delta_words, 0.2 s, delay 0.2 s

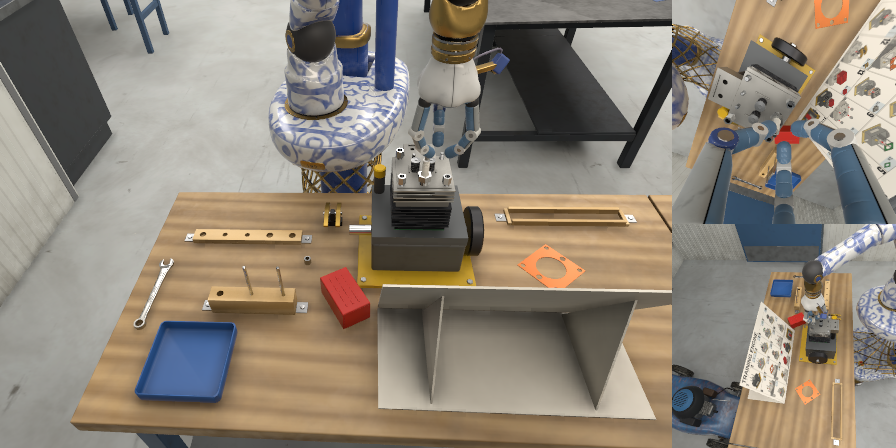R 147 417 595, 0 100 0, -6 0 -100, 20, tips 0 -18 147, 15 9 146, -15 9 146. Base. Camera 1450, -3 70 71, 100 4 0

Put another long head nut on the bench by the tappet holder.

R right 20 down 29 near 1 tipaway 0 open 1t500500500i500500500m500500500 B500500500
